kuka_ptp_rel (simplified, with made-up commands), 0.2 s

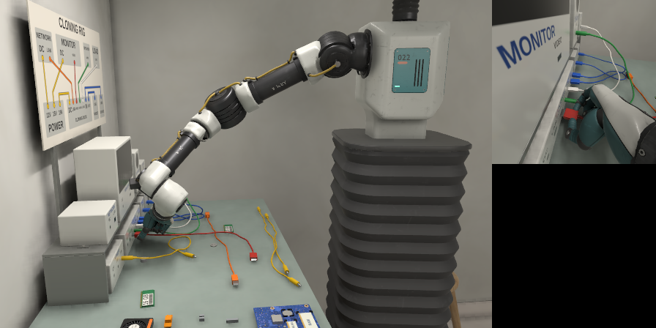R joints -26 64 57 -144 77 -8, 49 -728 22, 0 -54 -84, -100 -4 3, 7, tips 17 31 107, 18 60 109, 7 45 63, -10 43 56, -22 42 51. Torso joints 444. Base. Camera 1106 -347 470, -98 -7 -21, -7 100 0

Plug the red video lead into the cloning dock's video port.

PTP_REL {A1 -0.80, A2 0.25, A3 0.89, A4 0.41, A5 0.17, A6 0.74}
GRIP(0.0)
